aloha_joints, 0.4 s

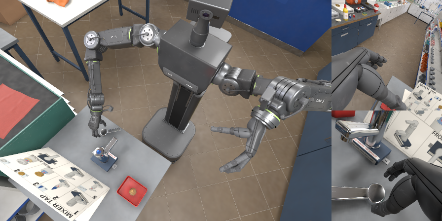R joints 45 65 -82 101 41 -26 51, 474 -259 43, -5 21 -98, 98 19 -1, 58, tips 13 4 104, 20 75 105, 5 75 105, -8 34 55, -18 33 50. L joints 7 115 34 119 103 -62 116, 449 255 629, 50 -68 -54, -71 -68 21, 81, tips 13 10 103, 18 -89 104, 3 -89 105, -11 -90 102, -24 -88 86. Torso joints 812. Base. Camera 654 175 1049, -45 -18 -88, -55 83 11
[0.126, 2.003, 0.602, 2.078, 1.793, -1.086, 2.017, 1.00, 0.013, 0.010, 0.103, 0.018, -0.089, 0.104, 0.003, -0.089, 0.105, -0.011, -0.090, 0.102, -0.024, -0.088, 0.086, 0.780, 1.126, -1.433, 1.762, 0.721, -0.454, 0.897, 0.72, 0.013, 0.004, 0.104, 0.020, 0.075, 0.105, 0.005, 0.075, 0.105, -0.008, 0.034, 0.055, -0.018, 0.033, 0.050, 0.812, 0.000, 0.000, 0.000]

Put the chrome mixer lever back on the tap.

[0.126, 2.004, 0.603, 2.077, 1.794, -1.086, 2.016, 1.00, 0.013, 0.010, 0.103, 0.018, -0.089, 0.104, 0.003, -0.089, 0.105, -0.011, -0.090, 0.102, -0.024, -0.088, 0.086, 0.743, 1.073, -1.447, 1.697, 0.635, -0.415, 0.957, 0.72, 0.013, 0.003, 0.105, 0.020, 0.075, 0.105, 0.005, 0.076, 0.105, -0.008, 0.034, 0.055, -0.018, 0.033, 0.050, 0.812, 0.000, 0.000, 0.000]
